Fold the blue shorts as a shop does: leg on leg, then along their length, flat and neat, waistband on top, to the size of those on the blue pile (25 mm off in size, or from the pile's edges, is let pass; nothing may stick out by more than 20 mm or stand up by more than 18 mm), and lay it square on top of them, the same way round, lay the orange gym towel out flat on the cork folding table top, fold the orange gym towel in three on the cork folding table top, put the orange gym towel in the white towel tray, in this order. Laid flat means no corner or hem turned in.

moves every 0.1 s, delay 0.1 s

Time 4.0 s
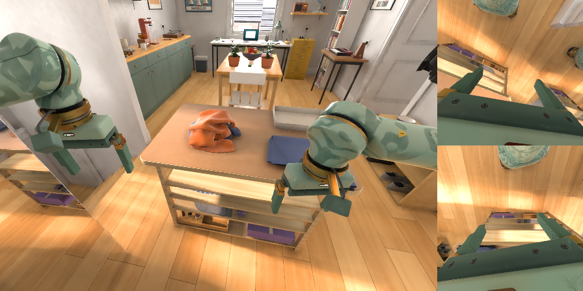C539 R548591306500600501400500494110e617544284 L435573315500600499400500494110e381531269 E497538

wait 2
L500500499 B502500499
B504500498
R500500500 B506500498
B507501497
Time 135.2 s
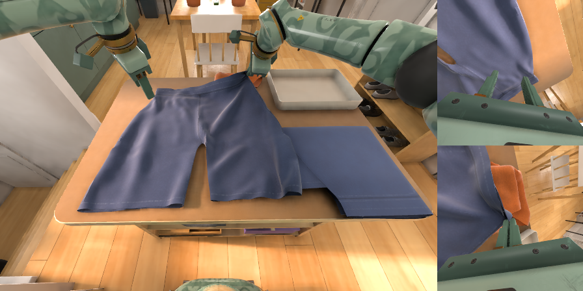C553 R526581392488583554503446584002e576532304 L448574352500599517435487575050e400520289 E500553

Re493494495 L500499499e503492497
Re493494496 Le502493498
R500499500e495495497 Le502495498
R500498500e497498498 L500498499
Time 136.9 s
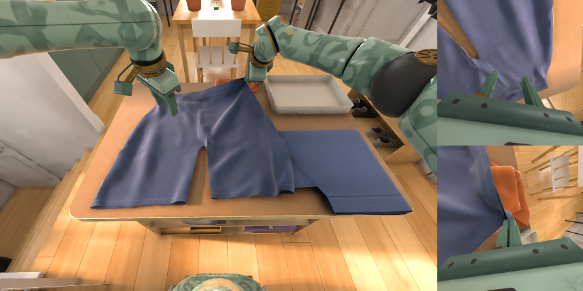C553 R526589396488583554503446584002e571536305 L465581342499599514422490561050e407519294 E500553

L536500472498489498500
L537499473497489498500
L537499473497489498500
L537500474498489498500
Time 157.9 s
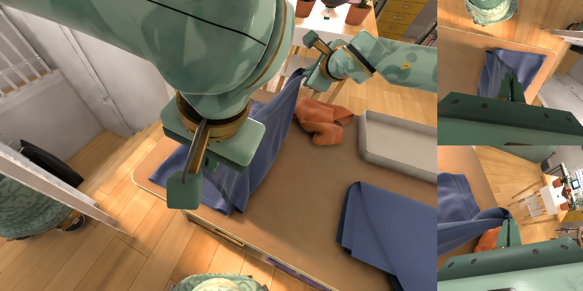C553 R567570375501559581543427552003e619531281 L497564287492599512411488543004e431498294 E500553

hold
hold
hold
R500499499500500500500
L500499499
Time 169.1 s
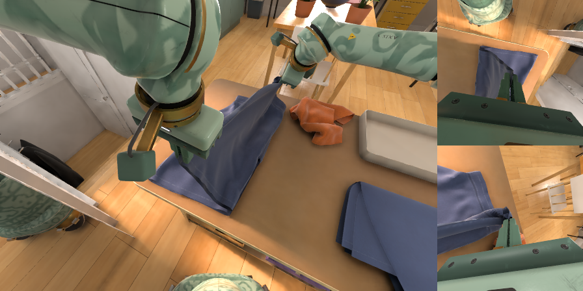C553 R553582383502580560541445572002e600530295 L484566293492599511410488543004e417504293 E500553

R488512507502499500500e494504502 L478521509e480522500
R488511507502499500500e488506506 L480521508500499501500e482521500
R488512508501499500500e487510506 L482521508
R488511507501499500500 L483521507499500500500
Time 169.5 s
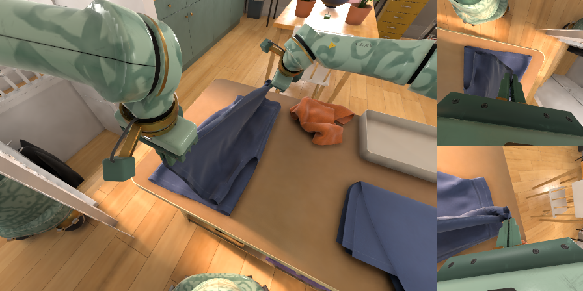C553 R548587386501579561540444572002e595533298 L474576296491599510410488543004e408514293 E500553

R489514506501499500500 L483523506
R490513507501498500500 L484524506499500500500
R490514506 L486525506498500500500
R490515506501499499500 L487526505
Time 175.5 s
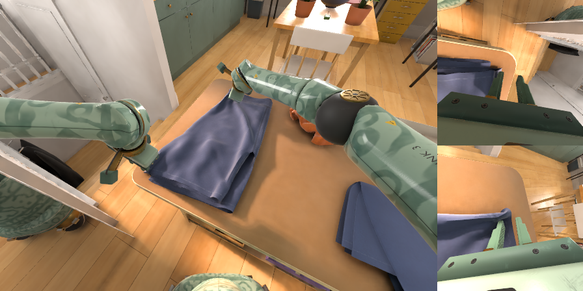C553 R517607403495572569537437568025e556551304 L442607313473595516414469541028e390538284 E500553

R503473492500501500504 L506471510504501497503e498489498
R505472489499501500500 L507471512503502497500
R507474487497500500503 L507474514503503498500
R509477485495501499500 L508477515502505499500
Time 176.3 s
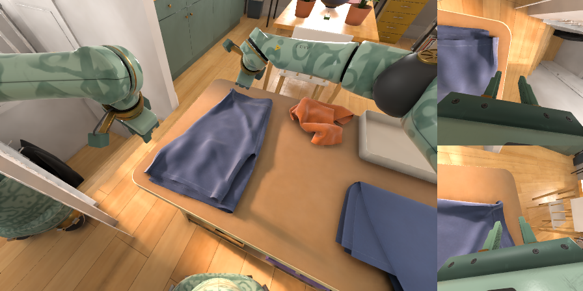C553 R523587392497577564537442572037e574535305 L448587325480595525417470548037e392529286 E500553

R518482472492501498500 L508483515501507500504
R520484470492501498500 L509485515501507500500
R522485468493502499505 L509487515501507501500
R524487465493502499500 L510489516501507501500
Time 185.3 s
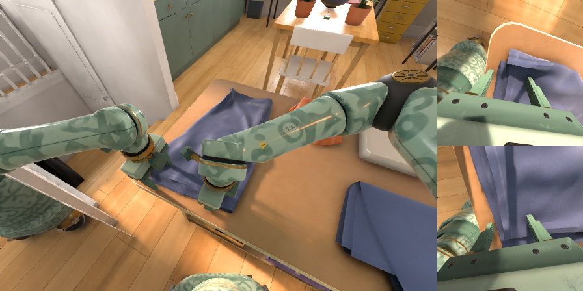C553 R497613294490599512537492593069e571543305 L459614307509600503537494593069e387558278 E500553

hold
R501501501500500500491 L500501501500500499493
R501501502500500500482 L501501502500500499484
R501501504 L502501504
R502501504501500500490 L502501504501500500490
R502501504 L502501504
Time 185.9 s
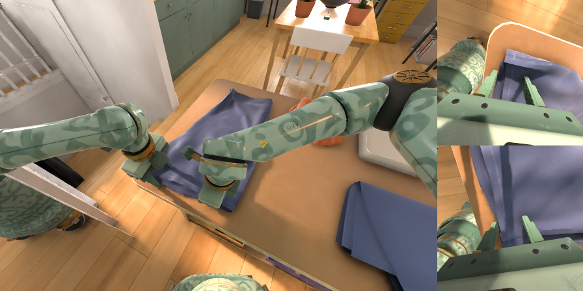C553 R498613295490599512537493593051e572543305 L459614308509600503537494593053e388558278 E500553

R502500504500500500493 L502501503500500500492
R502501504 L502501503
R502501504500501500490 L501501503500500500490
R502501504 L501501504
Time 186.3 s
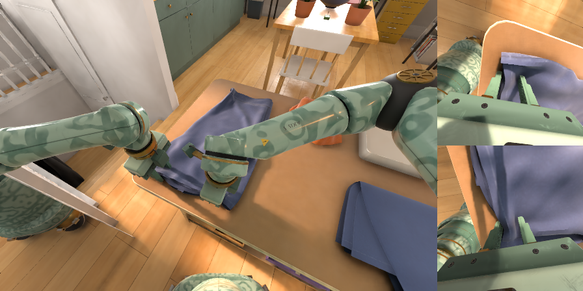C553 R498613296490599512536492593035e573543305 L460614309509600503537493593035e388559279 E500553

R501501504500500500492 L502501503500500500491
R502501504 L502501504
R502501503500500500491 L502502503499500500491
R502502503 L501502503
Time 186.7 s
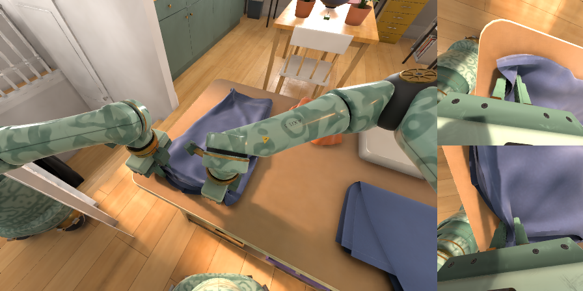C553 R499613298490599513537492593018e574543305 L460614311509599504537493593017e389559280 E500553

R502502504500500500495 L501502504500500500495
R502502504500500500495 L502502504500500500495
R502502504 L501502504
R501502503
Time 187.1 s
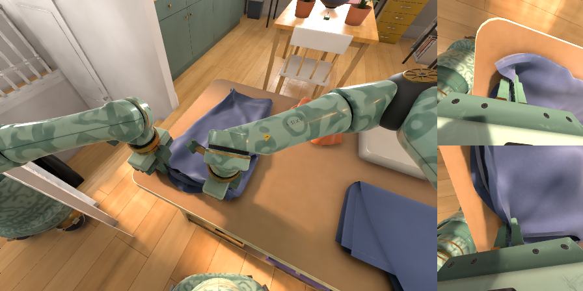C553 R499613299490599513537492593007e575543305 L461614312509600503537493593006e390559281 E500553

R501502502
L500502501
hold
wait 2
R501498501 L500498501
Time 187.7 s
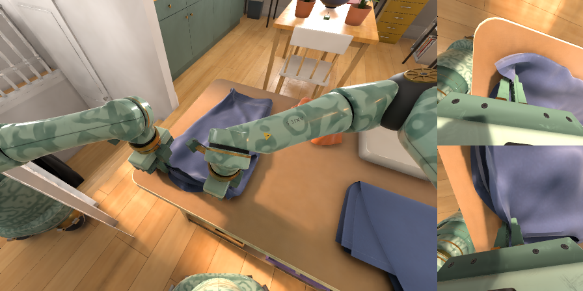C553 R500613300490599513537492593007e575543305 L461614313509600503537493593006e390559281 E500553

R501492502 L501492502
R501484503 L501485503
R501479503 L502479503
R502476504 L503476504
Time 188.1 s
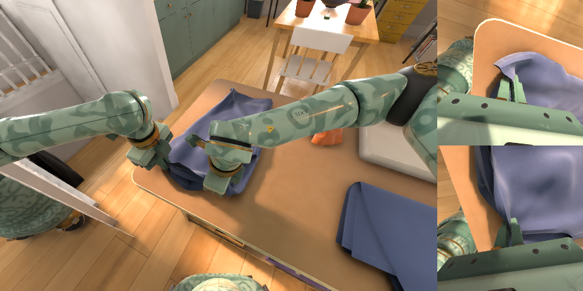C553 R500608300490599513537492593007e576540304 L461610314509600503537494593005e391557282 E500553

R503476506 L504476506
R503477508 L504477509
R504478510 L504477511501499500500
R505478513500499499500 L506477513502499499500
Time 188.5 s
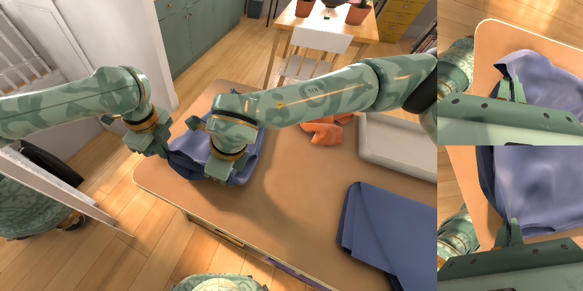C553 R501598304490599513537492593007e578534304 L463599317509599503537493593005e392550285 E500553

R506478515 L506478515
R507480517501499500500 L506481516501499499500
R507483518 L508483517502499499500
R507486519501499499500 L508485519502499499500
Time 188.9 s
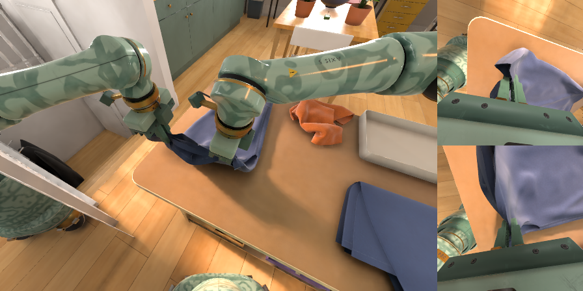C553 R504589311491599513535491593007e581527303 L466591324511599505535491593005e395545288 E500553

R508488520 L508487520502499499500
R508489521502500500500 L508489521503500499500
R509490522 L509490522504500499500
R509490523502499500500 L509491523504499498500
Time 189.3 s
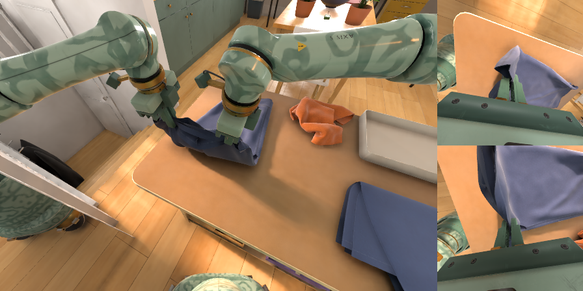C553 R507584320491598515535489593007e583524302 L469585333512599509535488593005e400542292 E500553

R509491524 L509492524503499498500
R509493524 L509493524503500498500e515503508
R509495524502500500500 L509494524504499499500e515504507
R509497523 L509497524504499499500
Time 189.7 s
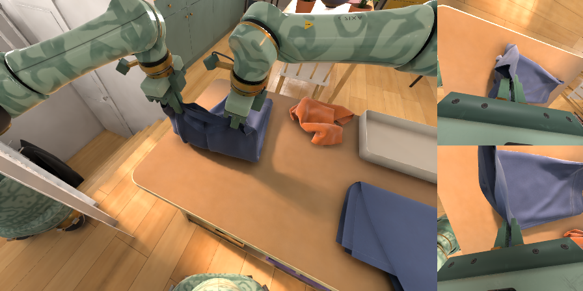C553 R511580330491598516534488593007e585522301 L473582344514598513534483593005e407542296 E500553

R509499522502499500500 L509498523504500498500
R509502522 L509501522504500498500
R509503522502500500500 L509503522504500498500
R508506522 L509506522504500498500
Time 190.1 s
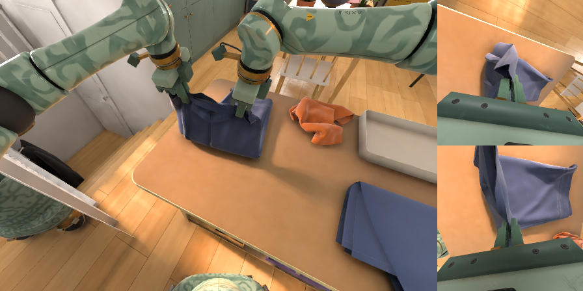C553 R515581341491598518533486593007e586522301 L477582354516597518533478592005e413544299 E500553

R508508522502500499500 L508508522505499498500
R508511521503500499500 L508511522505499498500
R508512520 L509512521505500498500
R509513519502500500500 L508513519504500498500
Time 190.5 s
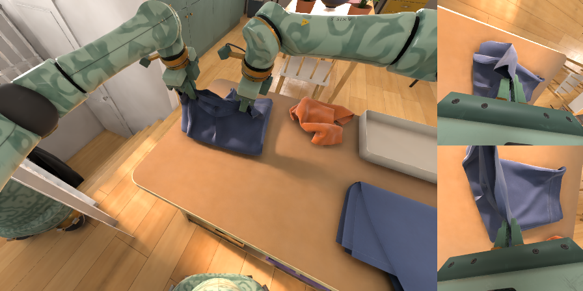C553 R518585351492597521533483593007e585525301 L480586364519595523532472591005e420547300 E500553

R507512517 L507513517504500498500
R505509512 L505510513
R503506507501500500500 L503506508502500499500
R501502503 L502502503
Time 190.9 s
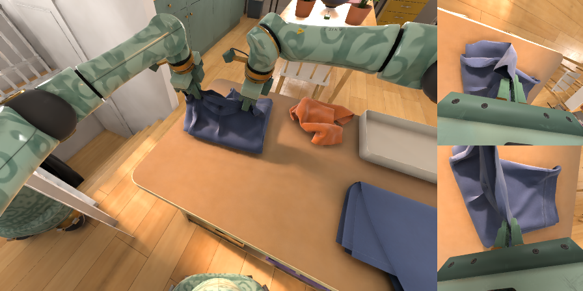C553 R521590357492597522533482593007e584529302 L483591371521594527531468589005e426550301 E500553

R500500500
L500499499501500500500
hold
hold
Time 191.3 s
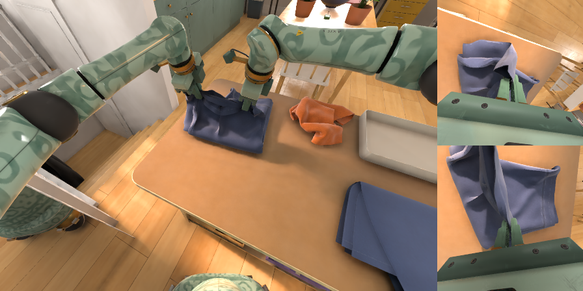C553 R521591358492597523533481592007e583529302 L483592372521594528531467589005e426551301 E500553

L499500500
R501502501 L500502502
R502505504501500500500 L502506504501500500500
R503510507 L504510507503500499500
R504513509 L504513510503499499500
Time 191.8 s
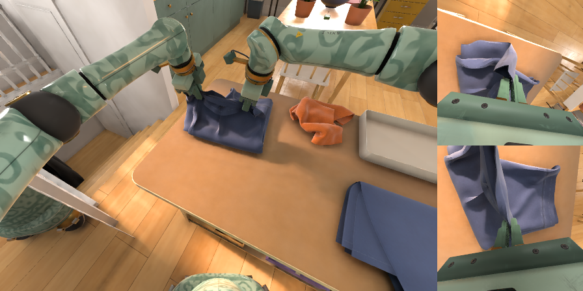C553 R522592359492597523533481592007e583530302 L483593373521594528531466589005e427551301 E500553

R504515511501499499500 L504515511503499499500
R505516511 L505516512504500500500
R505516511502500500500 L506517512504500500500
R505515511 L505517512504499499500
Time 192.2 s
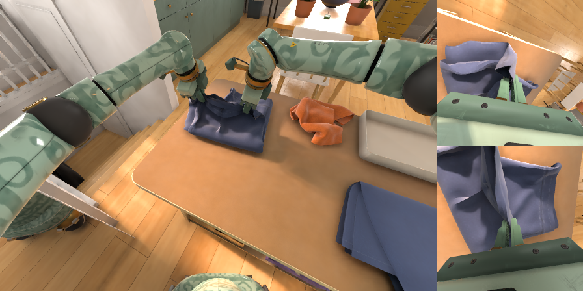C553 R523599364493597524532480592007e581534303 L485600378522592532531462587005e432554301 E500553

R504514511502500499500 L505515511504499499500
R503512510 L504512510504500499500
R503509507 L503509507
R502505504 L501506504
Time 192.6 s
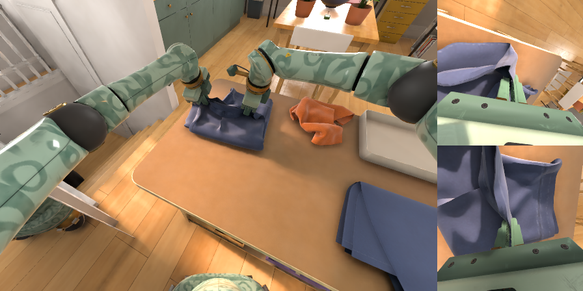C553 R525605368493596526533478592007e579539304 L487607383522590537530458586005e437557301 E500553

R500502501 L501502501501499500500
L500500500
hold
hold
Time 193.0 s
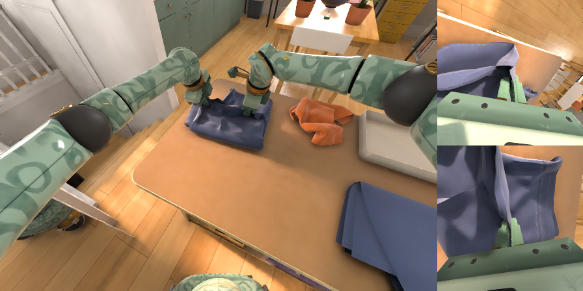C553 R525607370493596526533478592007e578540304 L488609384522590538529457585005e438558301 E500553

R501499500500500500505 L500499500501500500510
R501499502500500500503 L501499502501500500504
R501499504500500500507 L502499504502500499500
R502500504 L502499504503500498509
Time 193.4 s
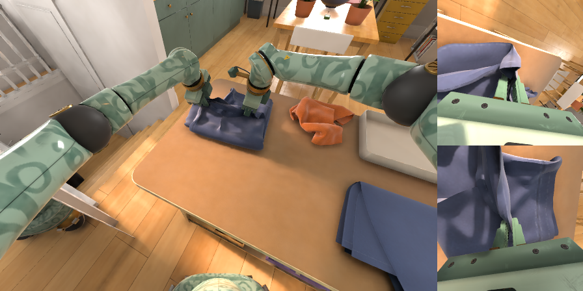C553 R526607370493596526533478592010e578540304 L488609384522590539529456585009e439558301 E500553

R502500504500500500516 L502499504503500498518
R502499504 L502499504503500499500
R502499504 L502499504503500499500
hold
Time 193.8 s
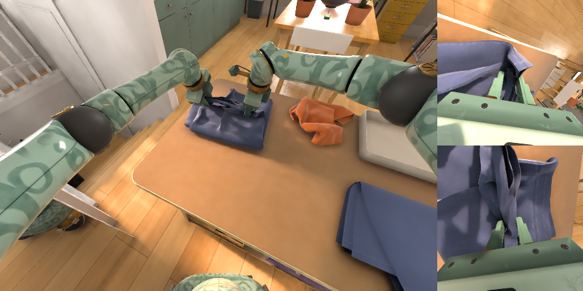C553 R526607372493596525533478592027e577540304 L489609387524587542528452583027e439558301 E500553

hold
R500499500501500500500 L500499500
hold
R500499499
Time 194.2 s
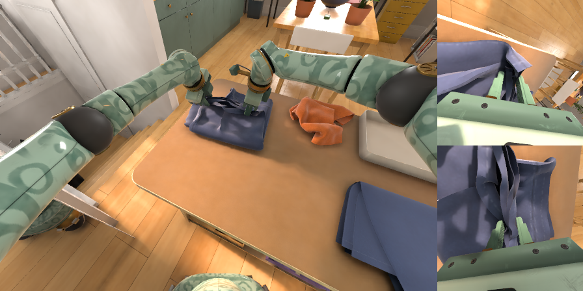C553 R527607373493596526533478592027e576540304 L489609387525587544528451582027e439558301 E500553

hold
hold
R502499505502500499500 L502499504503500499500
R504498511504500498500 L505498510506500498500
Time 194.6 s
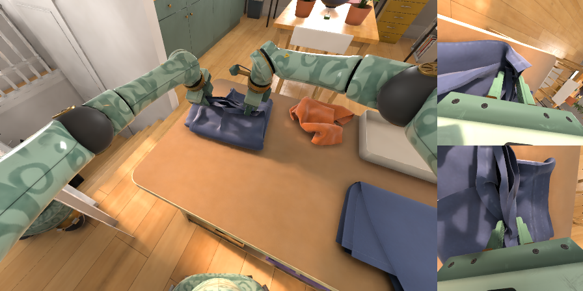C553 R527607373493596526533477592027e577540304 L489609387525587544528451582027e439558301 E500553

R506496515507500496500 L507496515509499497500
R507493517509500495503 L507493517512499496500
R506487511508500496500 L504488511510499497500
R504481504505500498505 L501481504506499498505
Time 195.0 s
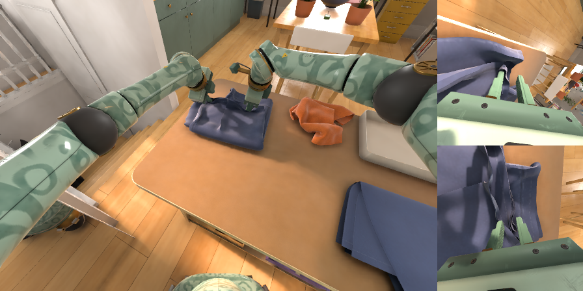C553 R529605379498594535531467589027e575540304 L491607393528579554525440576027e441559301 E500553

R504471497 L499469498501499500500
R503464491499500501508 L498461494497500502504
R505467487497500501500 L496464491494500503500
R505475485496500502505 L495473489492501503505
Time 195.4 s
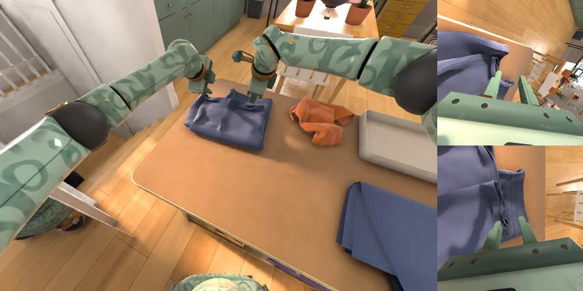C553 R531594379499592539531463588037e579533304 L491595394527578557524437574036e437555301 E500553

R505481481495500502500 L494479487490501503500
R505482477495500502504 L493481485489500504504
R505483473494500503500 L491482481489501504500e498482503
R505484469494500503505 L490483478489501504505
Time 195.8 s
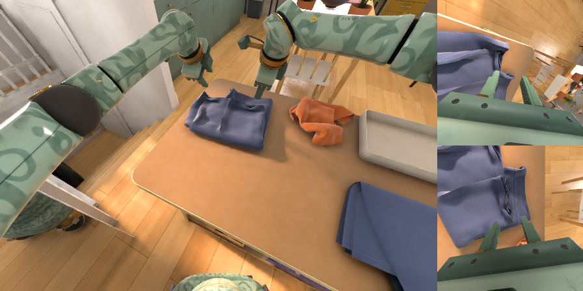C553 R533584371497594533532470590046e586526301 L489585388524586546527449582045e437548303 E500553

R505486464494500502500 L488484476489501504500
R505487460494500502505 L487486474489501504505
R506489457494500503500 L486489472489501504500
R506491454495500503504 L485490471488500504504
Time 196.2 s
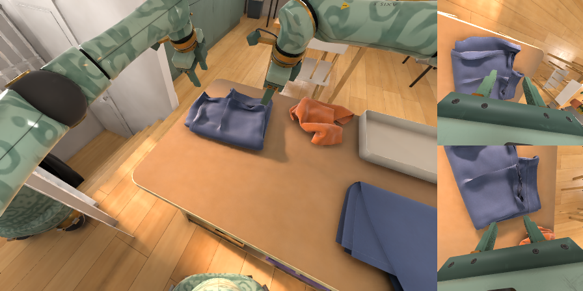C553 R536578356493596526532478592056e596522296 L484579378520593531531464588055e433543303 E500553

R506494454495500502500 L485493470489500504500
R506496458495500502500 L486496472491501503500
R504498467495500502500 L488498479493501502500
R502500478 L493499486495500502500
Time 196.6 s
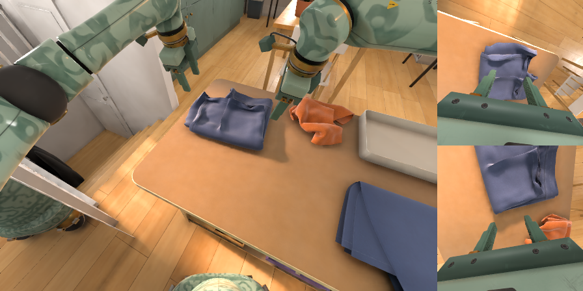C553 R539575337490597520533485593060e607520290 L478576366515597518532478592059e426541302 E500553

R501500489 L497500492496500501500
R501500496
hold
hold
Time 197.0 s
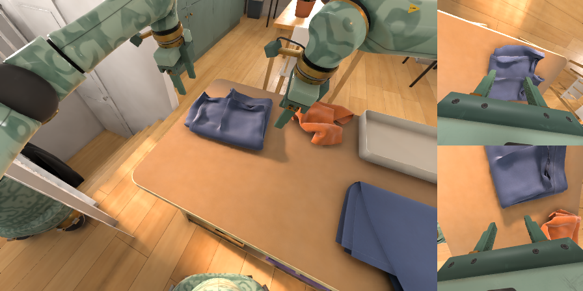C553 R539575332489598517533487593060e610520288 L476576363514598513533483593059e424540302 E500553

R497505500500501499500 L501505497501500500500
R494512501500501498496 L501513493501500500496
R489521502501500497500 L501522490501500501500
R486528503502500495492 L503528487502500501496
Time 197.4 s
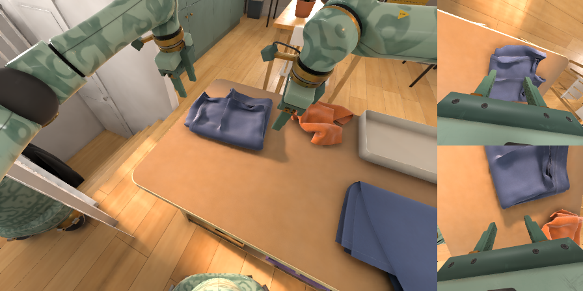C553 R538578332490598517534487593060e608521289 L476578361514598513533483593055e423542302 E500553

R485531503502500495500 L504532484502500501500
R484532503502501495497 L504533483502499501497
R485530503502501495500 L504531485
R487526502502500496500 L503528487501500501500
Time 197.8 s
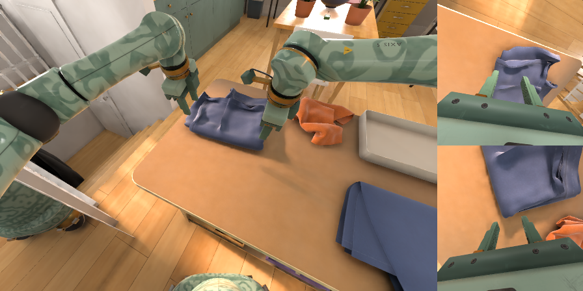C553 R532592333498598519533483593049e599526295 L478592355512598516533481593048e419551299 E500553

R491519502502500497500 L502520490501500501500
R494512501 L502512493501500500500
R497505500501500499500 L501505496
hold
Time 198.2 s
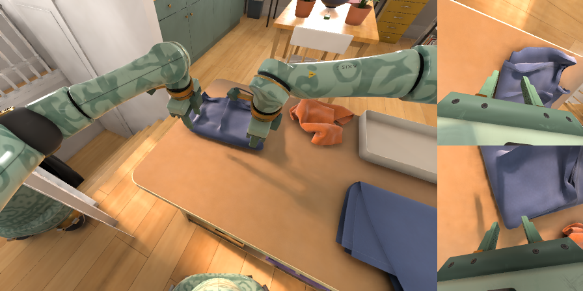C553 R527601334502598521533479592049e593530299 L479602351511598518533479592048e417557297 E500553

hold
hold
R500501500 L502501499
R500503500 L505503498
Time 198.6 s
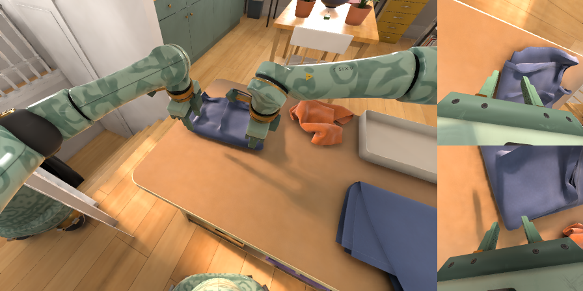C553 R527601335503598522532478592049e592530299 L479602351511598518533479592048e417557297 E500553

R501506500 L508507497
R501508500 L509509496
R501512501 L507512497
R500514501 L504514499
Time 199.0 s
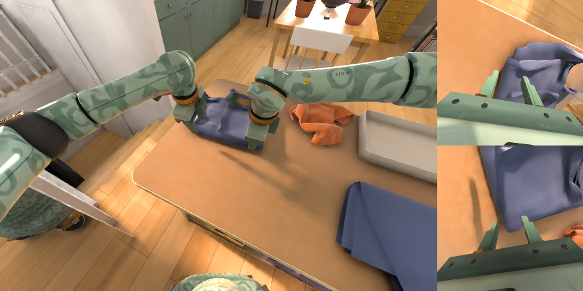C553 R527604335503598522532478592049e592532299 L483606349511598518533480592048e419559297 E500553

R500514501 L502514500
R501513500 L501512500
R501508500 L497509501
R500504500 L493505503
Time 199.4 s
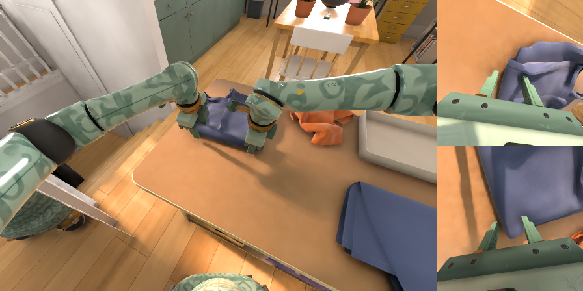C553 R528611335503598522532479592049e591535300 L483612350511598518533480592048e420562296 E500553

L492502504
R500500499 L493501502
L496500501
hold
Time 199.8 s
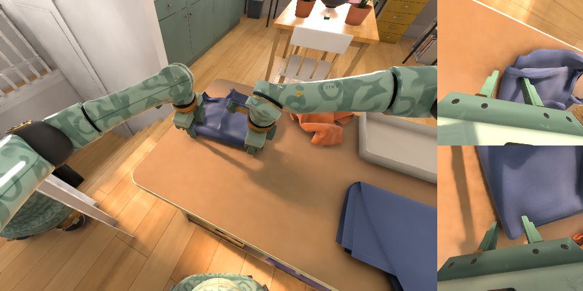C553 R527611336503598522532478592049e591536300 L480613351511598518533480592048e419563296 E500553

hold
L500500499
R500501499 L500501499
hold
R500501500 L500501500
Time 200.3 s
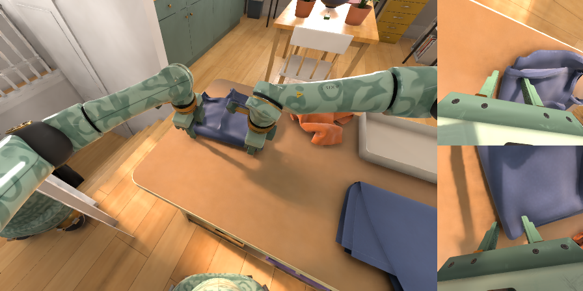C553 R528612335503598522532478592049e591536300 L480613351511598518533479592048e418563296 E500553

R500501500
L500500499
hold
hold
L500500500
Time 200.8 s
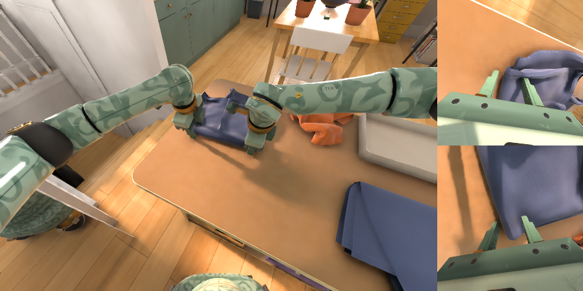C553 R528612336503598522532478592049e591537300 L480613351511598518533480592049e418563296 E500553

L500501500
R500501499
hold
L500502500
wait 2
R500501501501500500494 L500501501501500500494
R501501502502500499489 L501501502502500499489
R501501503502500499500 L501501503503500498500
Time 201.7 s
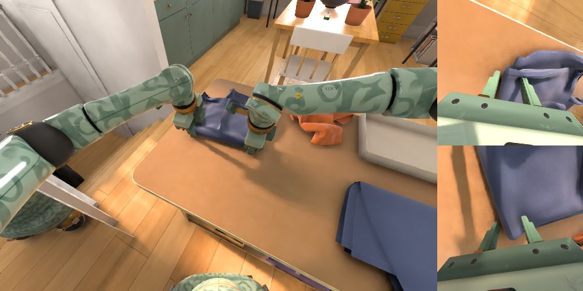C553 R528612336503597523532477592037e591537300 L480614352511598519533479592037e419563296 E500553

R501500503502500499494 L501500503503500498494
R501501503503500498500 L501501503504500499500
R501500503504500498495 L501500503504500498494
R501500504505500498500 L501500503504500498500
